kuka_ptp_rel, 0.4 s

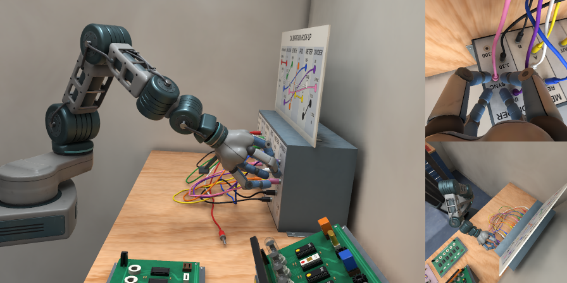R joints -45 107 27 103 -41 6 -56, 614 -232 144, 82 -14 -55, 57 34 75, 31, tips 0 -26 158, 25 0 157, 0 23 157, -24 0 157. Torso joints 551. Base. Camera 87 -1054 447, 40 89 -23, 92 -39 6

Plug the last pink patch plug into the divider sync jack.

PTP_REL {A1 -3.76, A2 10.94, A3 -11.79, A4 10.13, A5 -3.65, A6 4.52, A7 -1.55}
GRIP(33.5)
SET_thumb({thumb_x 0.0, thumb_y 2.9, thumb_z 0.0})
SET_index({index_x 1.5, index_y 0.0, index_z 1.0})
